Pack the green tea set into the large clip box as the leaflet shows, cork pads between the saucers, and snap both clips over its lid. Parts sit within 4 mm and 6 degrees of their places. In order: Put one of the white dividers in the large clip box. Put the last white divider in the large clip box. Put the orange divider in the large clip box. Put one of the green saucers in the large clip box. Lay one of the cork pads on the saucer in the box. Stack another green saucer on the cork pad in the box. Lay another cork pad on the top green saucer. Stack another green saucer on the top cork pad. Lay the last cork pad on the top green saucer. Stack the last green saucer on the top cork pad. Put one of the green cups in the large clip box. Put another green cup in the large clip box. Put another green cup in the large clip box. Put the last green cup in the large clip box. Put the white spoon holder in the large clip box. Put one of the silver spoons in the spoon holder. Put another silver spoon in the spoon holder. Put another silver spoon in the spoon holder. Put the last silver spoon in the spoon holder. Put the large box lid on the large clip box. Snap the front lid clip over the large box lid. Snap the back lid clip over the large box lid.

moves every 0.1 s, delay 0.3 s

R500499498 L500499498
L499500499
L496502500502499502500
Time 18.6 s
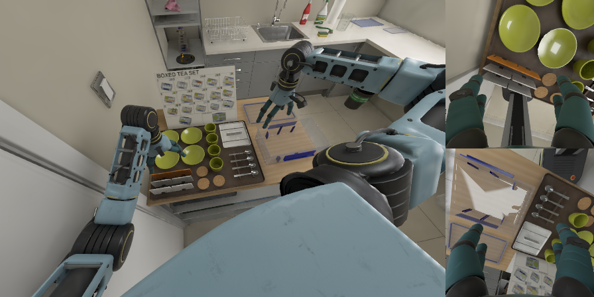C557 R551608360500600500417500444112t519434631i519566631m481566631r481434631e604545305 L444628320500600500583500556112t519566631i519434631m481434631r481566631e436599248

L490507502505496505500
L483512504508494510500
L476516506512492514500
L469519507516491519500e496515481
L464519508520491523500e496518476
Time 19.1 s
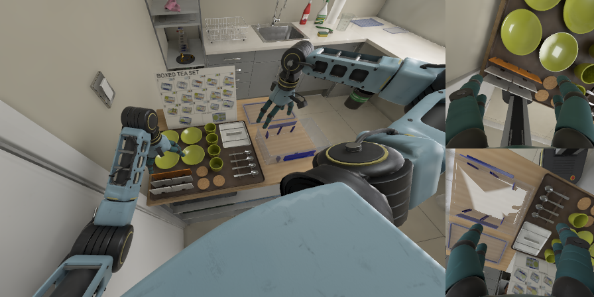C557 R551608360500600500417500444112t519434631i519566631m481566631r481434631e604544305 L441630321495600504581502559112t519566631i519434631m481434631r481566631e435600247

L499499499501500500500
hold
hold
L500500498500500500500
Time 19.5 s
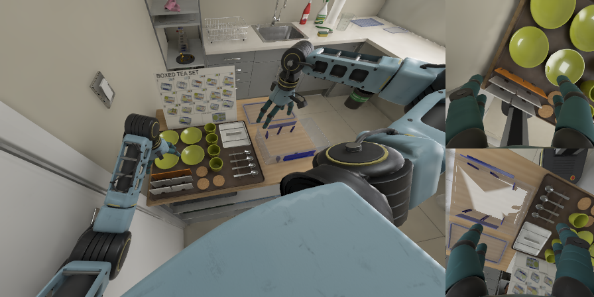C557 R551608360500600500417500444112t519434631i519566631m481566631r481434631e604545305 L437633323486599510578504563112t519566631i519434631m481434631r481566631e434602245

hold
hold
B500497498
B500490493
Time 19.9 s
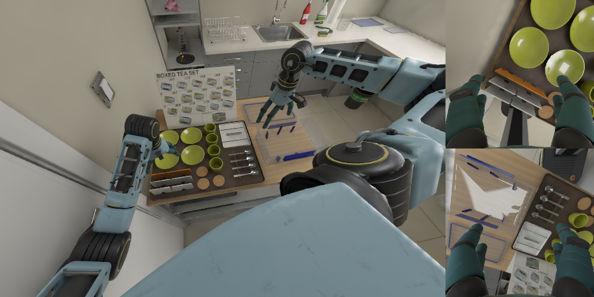C557 R551608359500600500417500444112t519434631i519566631m481566631r481434631e604544305 L437633323486599510578504563112t519566631i519434631m481434631r481566631e434602245

B499482488
B499474482
B499467477
L502499500 B498460473
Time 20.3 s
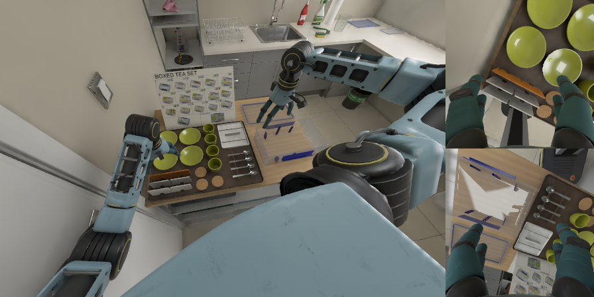C556 R552607360500600500417500444112t519434631i519566631m481566631r481434631e606544306 L438633323487599510578504563112t519566631i519434631m481434631r481566631e436602246

B498455470
B498450466
B497446463
B496444462
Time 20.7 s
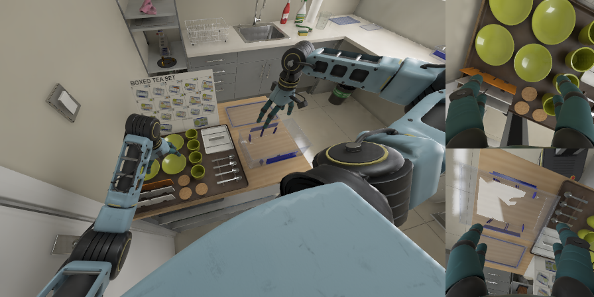C557 R551608360500600500417500444112t519434631i519566631m481566631r481434631e605544305 L438633323486599510578504563112t519566631i519434631m481434631r481566631e435602245

B497443461
B497442460
B497443461
B497445463
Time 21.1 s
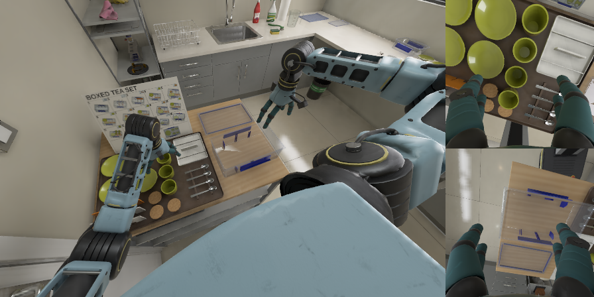C557 R551608360500600500417500444112t519434631i519566631m481566631r481434631e604544305 L438633323486599510578504563112t519566631i519434631m481434631r481566631e434602245

B497448465
B497453468
B498459471
B499464475
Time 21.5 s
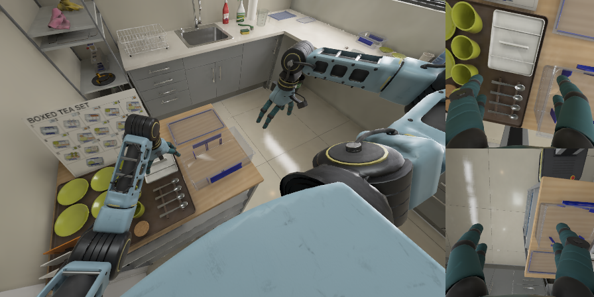C557 R551608359500600500417500444112t519434631i519566631m481566631r481434631e604544304 L437633322486599510578504563112t519566631i519434631m481434631r481566631e434602244

B499471480
B499479486
B500487491
hold
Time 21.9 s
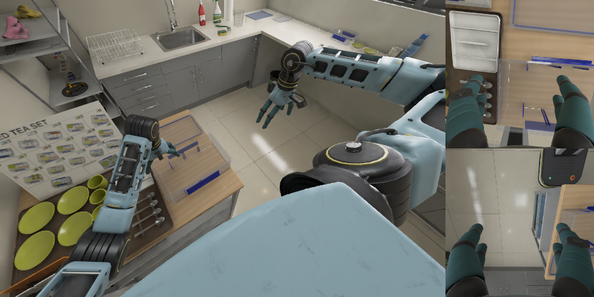C557 R550608359500600500417500444112t519434631i519566631m481566631r481434631e603544305 L437633322486599510578505563112t519566631i519434631m481434631r481566631e433602244

hold
hold
hold
hold
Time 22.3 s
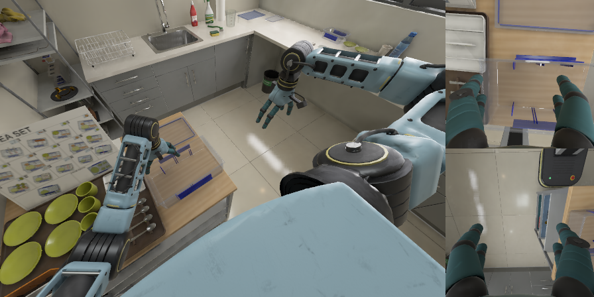C557 R550608359500600500417500444112t519434631i519566631m481566631r481434631e604545305 L437633322486599510578504563112t519566631i519434631m481434631r481566631e433602244

hold
hold
hold
hold
